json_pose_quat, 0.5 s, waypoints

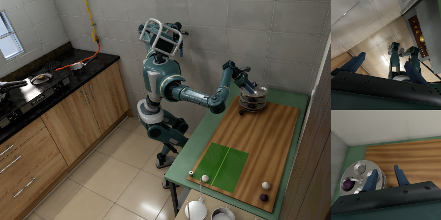R 508 -361 230, 57 -42 -71, -60 -80 0, 45. L 251 299 267, 0 0 -100, 0 -100 0, 110. Base. Camera -265 -1489 1143, 15 78 -61, 95 -27 -12
{"right": {"position": [0.508, -0.361, 0.230], "rotation": [0.120, 0.877, -0.291, 0.363], "gripper": 0.045}, "left": {"position": [0.251, 0.299, 0.267], "rotation": [0.001, 1.000, 0.000, 0.000], "gripper": 0.110}, "base": [0.000, 0.000, 0.000]}

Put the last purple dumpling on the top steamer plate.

{"right": {"position": [0.427, -0.536, 0.191], "rotation": [0.152, 0.845, -0.373, 0.351]}}
